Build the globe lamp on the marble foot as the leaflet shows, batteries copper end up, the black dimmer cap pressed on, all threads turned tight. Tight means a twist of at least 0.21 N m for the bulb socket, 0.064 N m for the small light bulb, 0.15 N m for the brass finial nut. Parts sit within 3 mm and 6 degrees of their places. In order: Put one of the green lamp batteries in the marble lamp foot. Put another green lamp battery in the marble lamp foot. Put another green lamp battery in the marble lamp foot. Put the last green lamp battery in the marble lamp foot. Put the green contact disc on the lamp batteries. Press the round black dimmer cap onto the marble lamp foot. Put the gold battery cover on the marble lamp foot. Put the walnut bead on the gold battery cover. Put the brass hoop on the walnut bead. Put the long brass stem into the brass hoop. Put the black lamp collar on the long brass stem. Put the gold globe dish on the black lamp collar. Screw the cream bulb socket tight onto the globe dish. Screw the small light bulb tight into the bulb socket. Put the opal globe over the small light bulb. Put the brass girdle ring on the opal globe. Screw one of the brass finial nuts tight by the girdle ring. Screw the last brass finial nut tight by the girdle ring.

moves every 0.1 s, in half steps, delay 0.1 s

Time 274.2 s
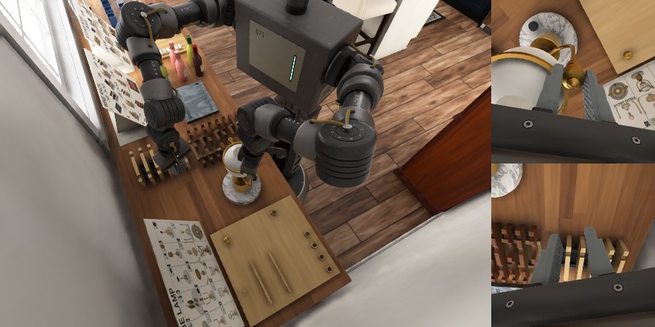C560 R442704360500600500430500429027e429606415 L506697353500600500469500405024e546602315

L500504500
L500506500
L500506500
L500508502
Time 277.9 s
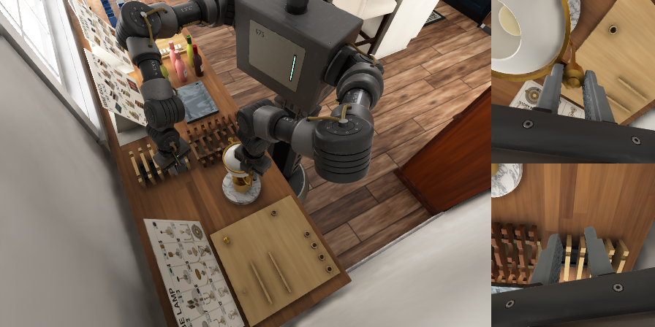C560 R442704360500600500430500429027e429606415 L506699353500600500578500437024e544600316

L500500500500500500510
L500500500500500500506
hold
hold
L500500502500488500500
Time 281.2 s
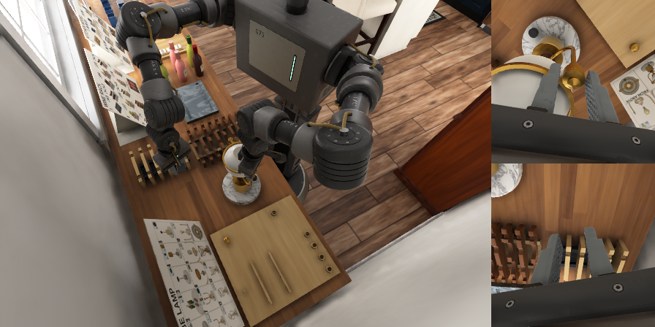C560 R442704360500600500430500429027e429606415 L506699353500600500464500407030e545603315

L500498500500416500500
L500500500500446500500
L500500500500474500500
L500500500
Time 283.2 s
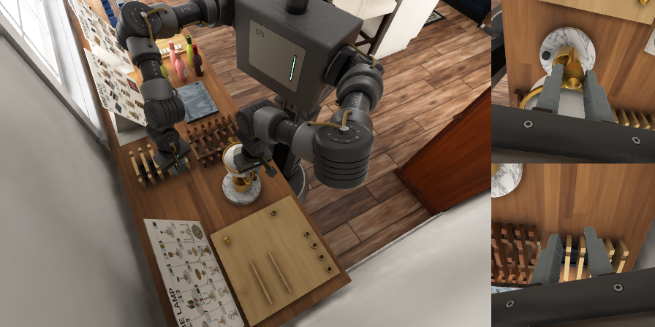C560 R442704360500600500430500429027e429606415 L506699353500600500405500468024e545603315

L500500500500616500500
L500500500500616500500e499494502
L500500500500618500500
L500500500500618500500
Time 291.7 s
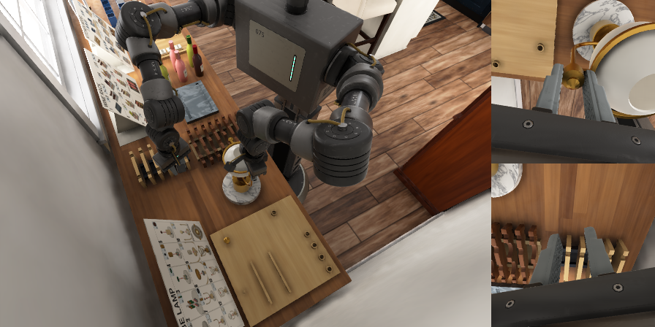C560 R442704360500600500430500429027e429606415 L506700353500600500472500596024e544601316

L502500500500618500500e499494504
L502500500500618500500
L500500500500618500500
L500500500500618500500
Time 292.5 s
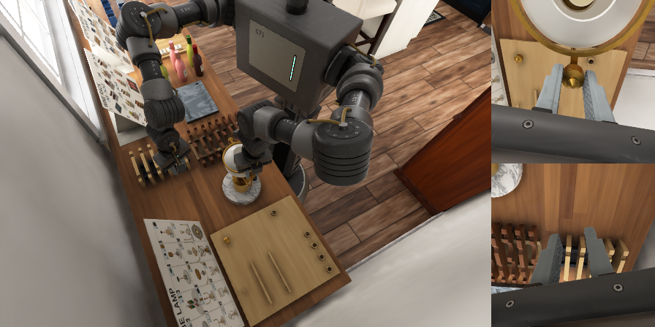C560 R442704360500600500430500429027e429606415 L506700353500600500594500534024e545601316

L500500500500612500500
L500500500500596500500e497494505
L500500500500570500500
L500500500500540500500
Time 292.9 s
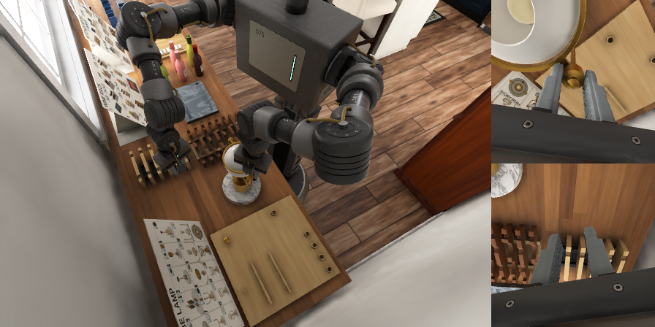C560 R442704360500600500430500429027e429606415 L506700353500600500588500452024e544600316

hold
hold
hold
L500500500500500500510
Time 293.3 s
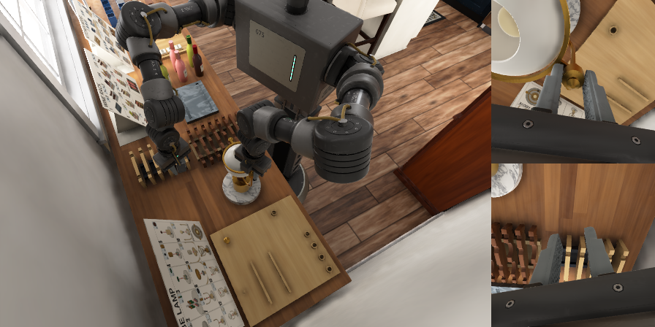C560 R442704360500600500430500429027e429606415 L506700353500600500578500437024e544600316

L500500500500500500506
hold
hold
L500498500500488500500
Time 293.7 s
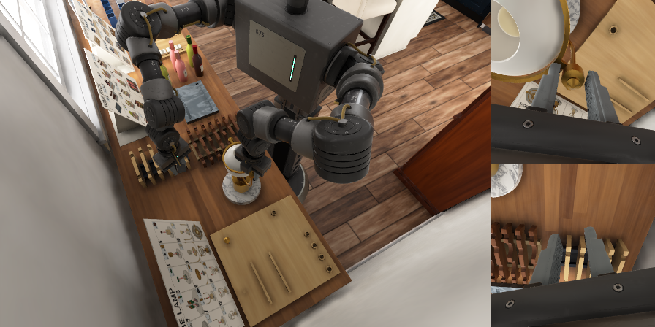C560 R442704360500600500430500429027e429606415 L506700353500600500578500437030e544600316

L500498500500466500500
L500500500500438500500
L500500500500410500500
L500500500500390500500e500500500
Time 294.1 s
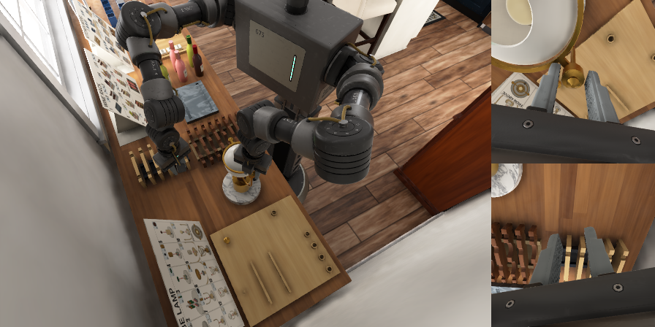C560 R442704360500600500430500429027e429606415 L506700353500600500593500462030e545600316

L500500500500384500500
L500500502500384498500
L500500502500384500500
L500500500500382500500e500500500
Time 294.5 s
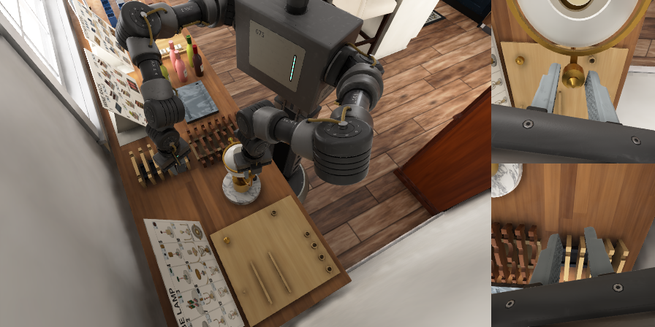C560 R442704360500600500430500429027e429606415 L506700353500600500592499539030e544601316

L500500500500382500500
L500500500500382500500
L500500502500384500500
L500500500500384500500e499500502
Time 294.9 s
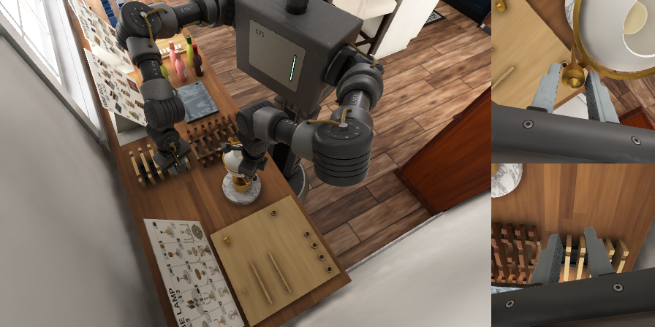C560 R442704360500600500430500429027e429606415 L506700353500600500544500590030e545601316

L500500500500384500500
L500498500500382500500
L500498502500382500500
L500500500500384498500e498498500
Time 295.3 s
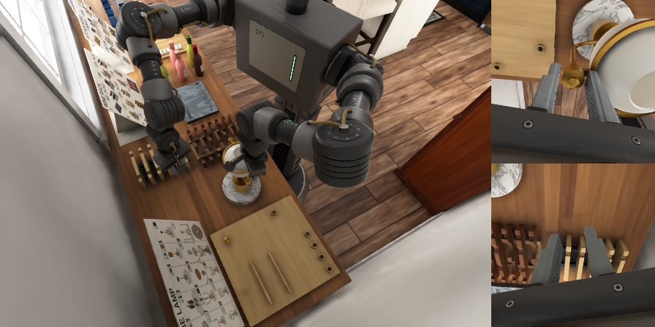C560 R442704360500600500430500429027e429606415 L506700353500600500456500590030e545602315

L502500500500384498500
L500500500500382498500
L500500502498382500500
L500500500498382500500e498500500
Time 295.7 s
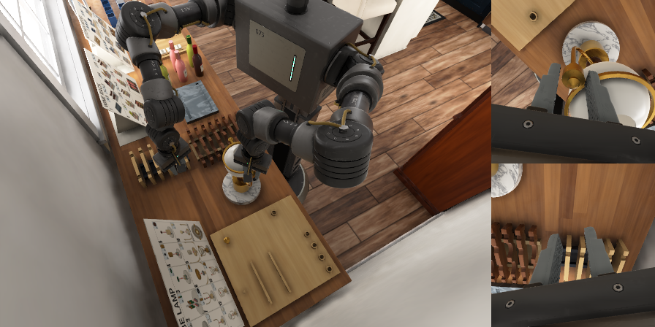C560 R442704360500600500430500429027e429606415 L506700353500600500405500531030e545602315

L500500500500382500500
L500500500500382500500
L500500502500382500500e498504500
L500500502500384500500
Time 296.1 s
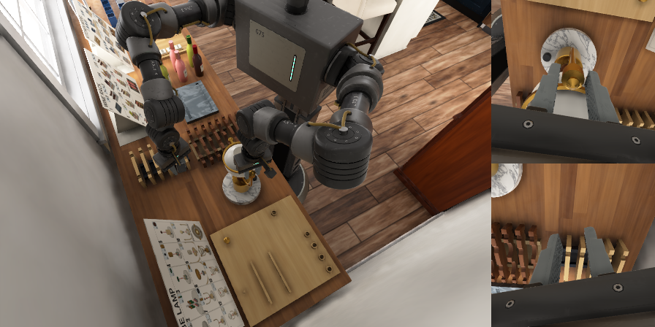C560 R442704360500600500430500429027e429606415 L506700353500600500412500453030e545603315

L500500500500384500500
L500500500500384500500e500500500
L500498500500384500500
L500498500500394500500
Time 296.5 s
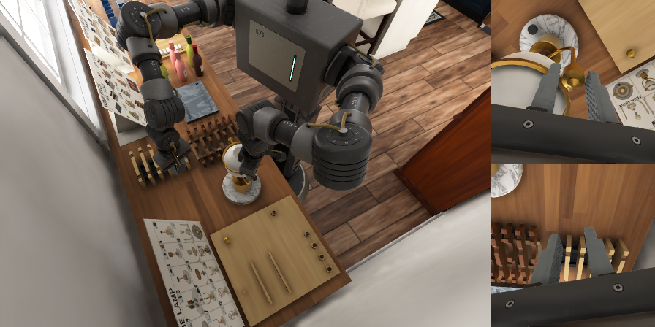C560 R442704360500600500430500429027e429606415 L506700353500600500473500404030e545604315

L500500500500416500500
L500500500500446500500
L500500500500474500500
hold
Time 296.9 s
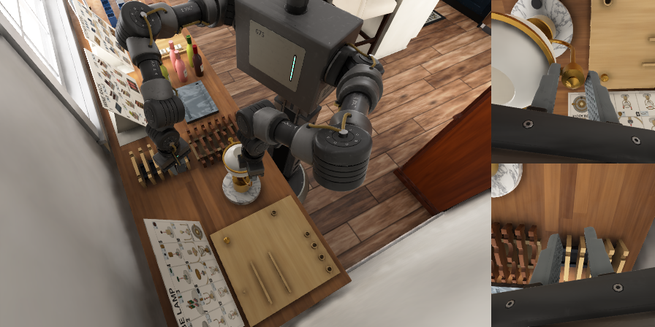C560 R442704360500600500430500429027e429606415 L506700353500600500523500403030e545604314

hold
L500500502500500500470
hold
hold
L500500500
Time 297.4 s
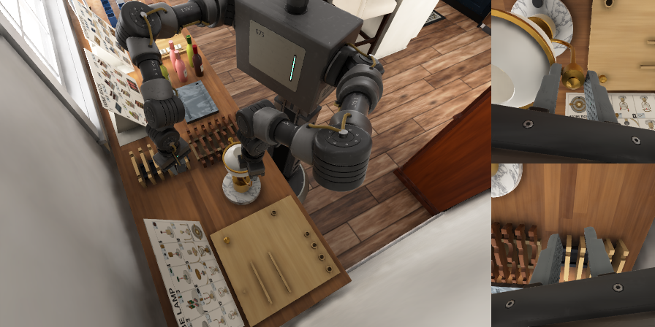C560 R442704360500600500430500429027e429606415 L506700353500600500525500403028e545604314

hold
hold
L500500500500512500500e500494502
L500500500500534500500
L500500500500564500500
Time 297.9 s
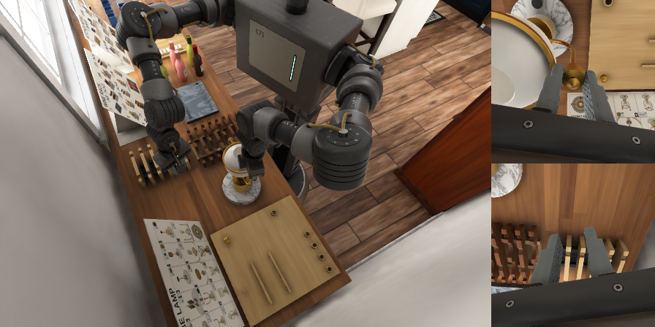C560 R442704360500600500430500429027e429606415 L506700353500600500520500402024e545604315

L500500500500592500500
L500500500500608500500e500496500
L500500500500614500500
L500500500500616500500
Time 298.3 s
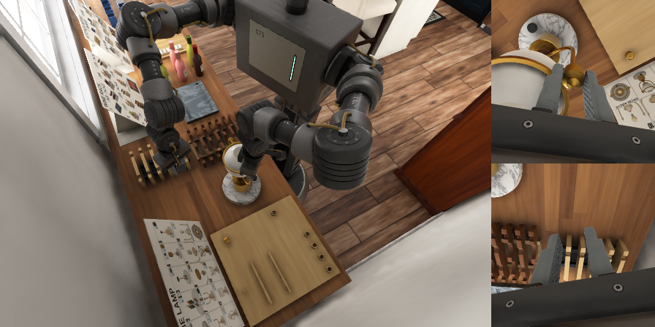C560 R442704360500600500430500429027e429606415 L506700353500600500458500409024e545604315

L500500500500618500500e500494502
L500500500500618500500
L500500500500616500500
L500500500500618500500
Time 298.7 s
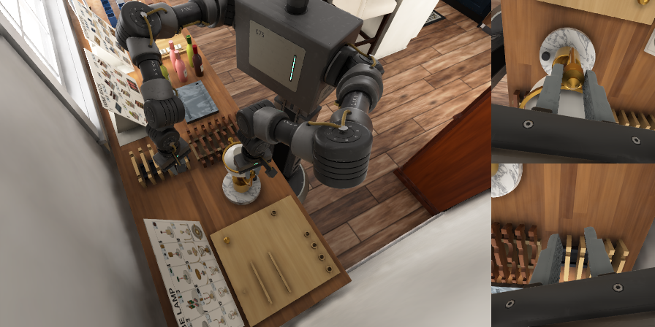C560 R442704360500600500430500429027e429606415 L506700353500600500405500468024e545603315

L500500500500618500500e499494502
L500500500500616500500
L500500500500616500500
L500500500500618500500
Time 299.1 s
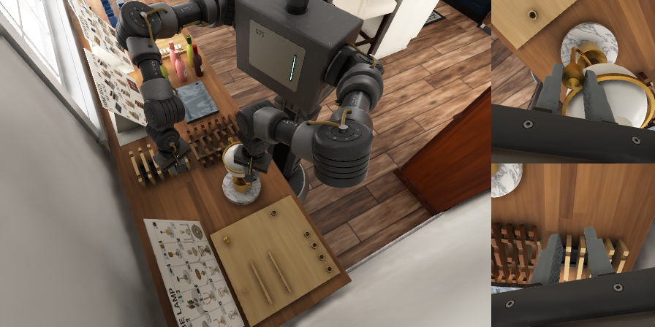C560 R442704360500600500430500429027e429606415 L506700353500600500411500545024e545602315

L500500500500618500500e499494502
L500500500500616500500
L500500500500618500500
L500500500500618500500
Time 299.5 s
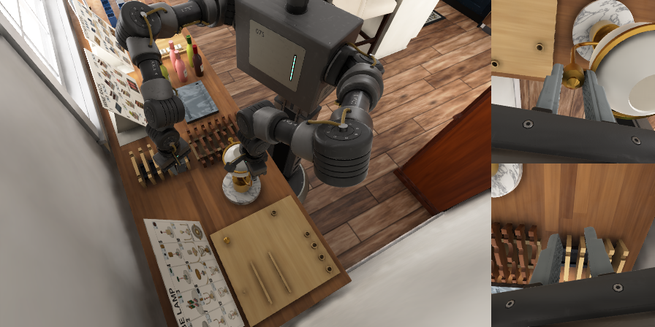C560 R442704361500600500430500429027e429606415 L506700353500600500471500596024e544602315

L500500500500618500500e497494505
L502500500500618500500
L500500500500618500500
L500500500500616500500
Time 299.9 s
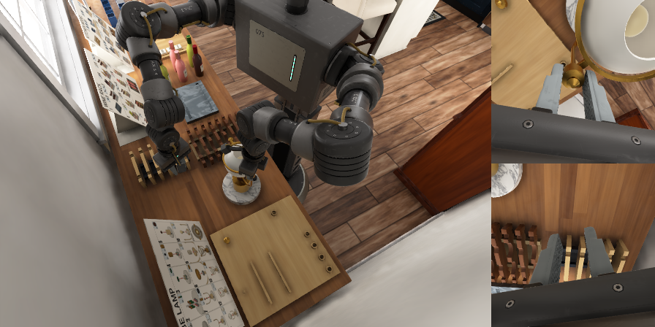C560 R442704360500600500430500429027e429606415 L506700353500600500550500587024e544601316

L500500500500618500500e497494505
L500500500500618500500
L500500500500618500500
L500500500500616500500
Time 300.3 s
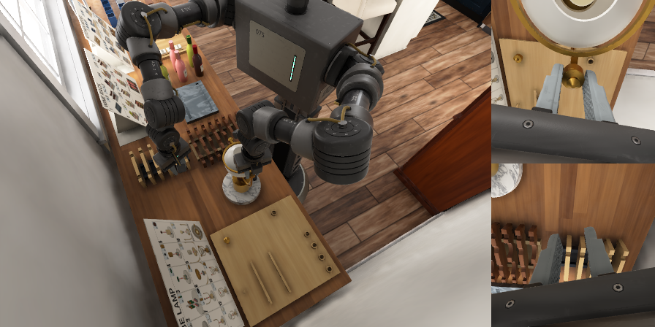C560 R442704360500600500430500429027e429606415 L506700353500600500597500524024e544601316

L500500500500616500500e499494502
L500500500500606500500
L500500500500584500500
L500500500500554500500
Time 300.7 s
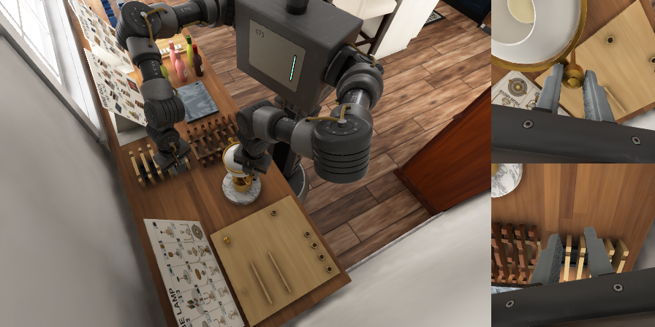C560 R442704360500600500430500429027e429606415 L506700353500600500588500452024e544600316

L500500500500526500500
hold
hold
L500500500500500500510
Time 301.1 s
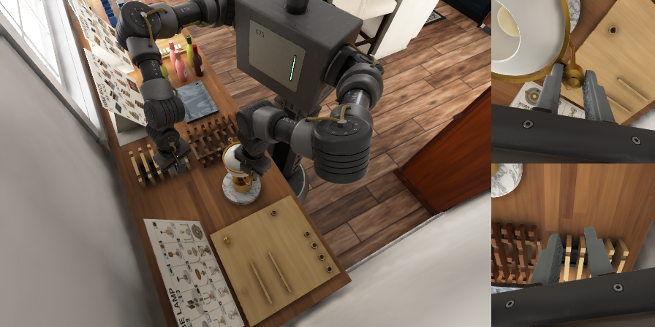C560 R442704360500600500430500429027e429606415 L506700353500600500578500437024e544600316

L500500500500500500506
hold
hold
L500500502500496500500
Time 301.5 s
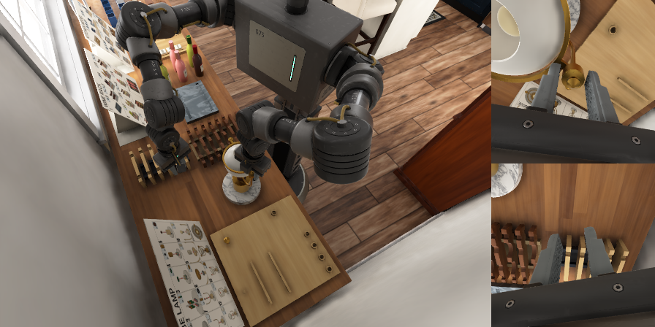C560 R442704360500600500430500429027e429606415 L506700353500600500578500437030e544600316

L500500502500478500500
L500500500500454500500
L500500500500422500500e500498500
L502500500500398500500
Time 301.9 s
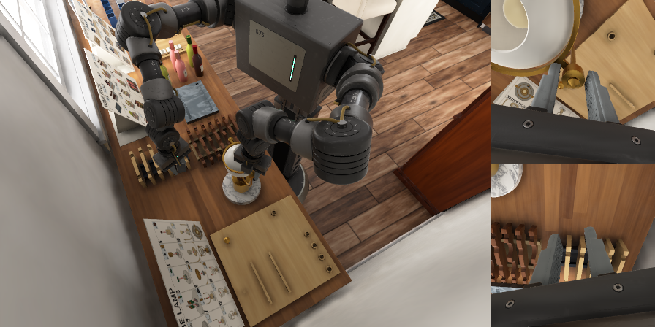C560 R442704360500600500430500429027e429606415 L506700353500600500589500455030e544601316

L500498500500386500500
L500498500500384500500
L500500500500384500500e499500502
L500500502500382500500
